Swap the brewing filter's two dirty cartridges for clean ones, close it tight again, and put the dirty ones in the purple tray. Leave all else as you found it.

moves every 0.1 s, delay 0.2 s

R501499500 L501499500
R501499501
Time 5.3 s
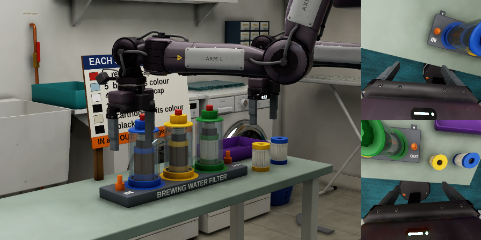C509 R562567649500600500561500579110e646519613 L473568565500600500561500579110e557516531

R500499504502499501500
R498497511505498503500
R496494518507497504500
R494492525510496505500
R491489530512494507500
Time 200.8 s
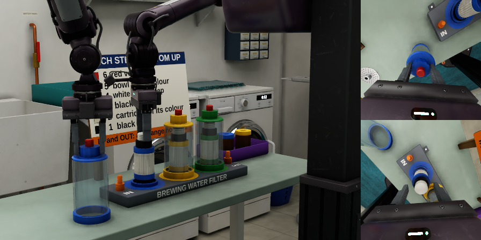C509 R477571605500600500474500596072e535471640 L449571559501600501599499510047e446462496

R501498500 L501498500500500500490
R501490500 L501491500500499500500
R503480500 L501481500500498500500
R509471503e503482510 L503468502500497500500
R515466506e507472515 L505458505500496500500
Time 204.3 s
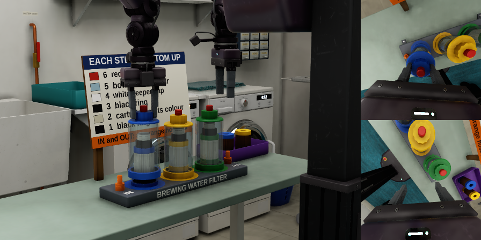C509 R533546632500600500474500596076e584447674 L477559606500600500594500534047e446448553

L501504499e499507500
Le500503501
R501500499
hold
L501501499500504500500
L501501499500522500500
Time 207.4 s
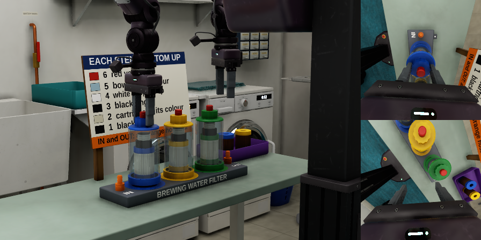C509 R533546632500600500474500596076e584447674 L477562606500600500455500589047e446449554

L502502499500552500500
L502502499500549500500
L502502499500531500500
L501501499500511500500
hold
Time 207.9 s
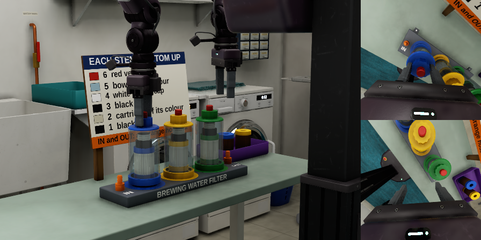C509 R533546632500600500474500596076e584447674 L477562606500600500544500590047e449443557

hold
L501499499
hold
hold
hold
L501499499500500500519
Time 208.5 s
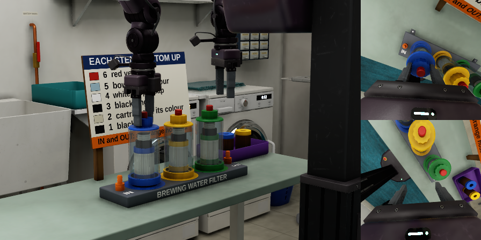C509 R533546632500600500474500596076e584447674 L477562606500600500548500588047e449443557

hold
hold
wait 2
L500500499
L500500499500492500500
L501501499500471500500
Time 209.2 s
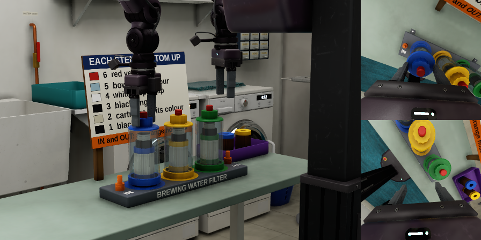C509 R533546632500600500474500596076e584447674 L477562606500600500548500588066e449443557

L501502499500454500500
L501501498500448500500
L501499499500447500500
L501499499500447500500
L501500499500447500500
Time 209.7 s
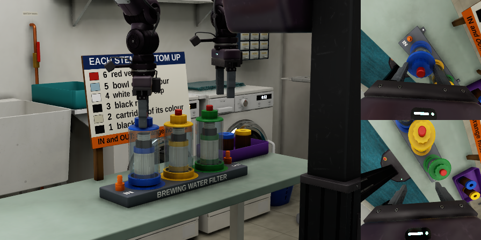C509 R533546632500600500474500596076e584447674 L477562606500600500480500598066e446450553

L500500499500447500500e498512496
L501499499500447500500
L501499499500448501500
L501499499500447501500
L501499499500447500500
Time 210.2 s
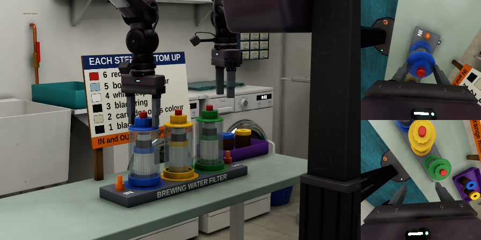C509 R533546632500600500474500596076e584447674 L477562606500600500406500535066e444457550

L500499499501447500500e499509496
L500500499500447500500
L501499499500447500500
L501499499500447500500
L501500499500447500500
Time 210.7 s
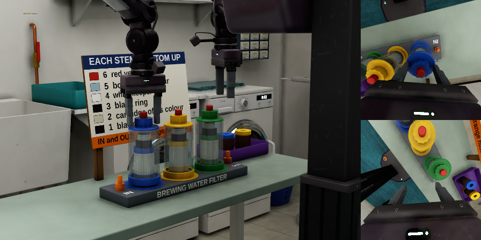C509 R533546632500600500474500596076e584447674 L477562606500600499421500439066e444463547

L501500499500447500500e501509499
L501499500500448500500
L501499500500448500500e501499503
L501499499500447500500
L501499499500447500500e500498501
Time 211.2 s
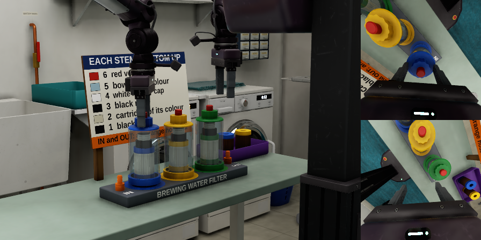C509 R533546632500600500474500596076e584447674 L477562606501600500510500400066e444467546

L501500498499447500500e501498504
L500499500500447500500
L501499500500455500500
L501499499500476500500
Le500499501
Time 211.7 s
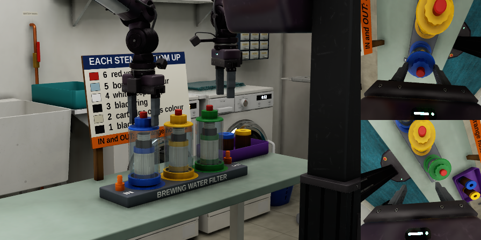C509 R533546632500600500474500596076e584447674 L477562606500600500589500455066e444468545

hold
hold
L501499499500500500460
L500499499500500500460
L500500499500500500460
hold
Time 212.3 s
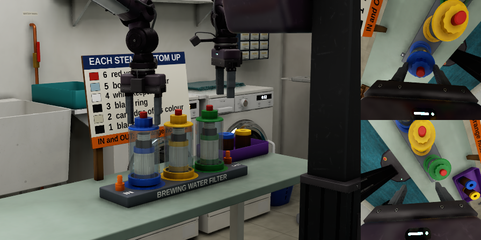C509 R533546632500600500474500596076e584447674 L477562606500600500594500466066e444468545

hold
L501499499500500500460
L501499499500500500490
L501499499500500500490
L501499499500509500490
L501499499500529500500
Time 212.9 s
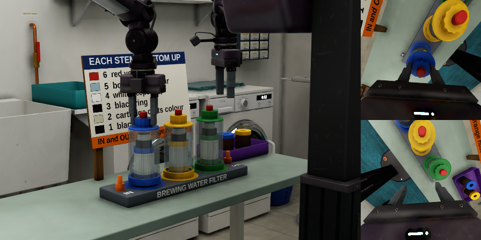C509 R533546632500600500474500596076e584447674 L477562606501600500594499466046e444468545

L501499499500545500500e501490507
L501499499500550500500
L501499499500551500500
L501499499500551500500
L501499499500551500500e501489506
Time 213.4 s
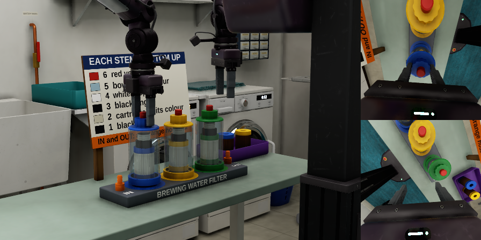C509 R533546632500600500474500596076e584447674 L477562606501600500552499414046e444464547

L501499499500552500500
L501499499500552500500
L501499499500551500500e503489507
L501499499500551500500
L501499499501551500500
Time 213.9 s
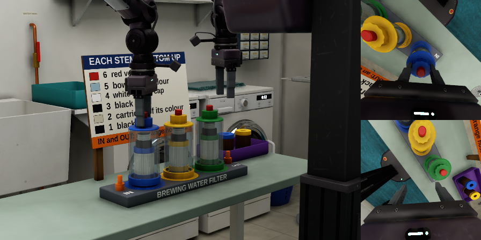C509 R533546632500600500474500596076e584447674 L477562606500600499457499410046e444458550

L501499499501551500500e503489506
L501499499500552500500
L501499499500552500500
L501499499500551500500
L501499499500551500500e502496504
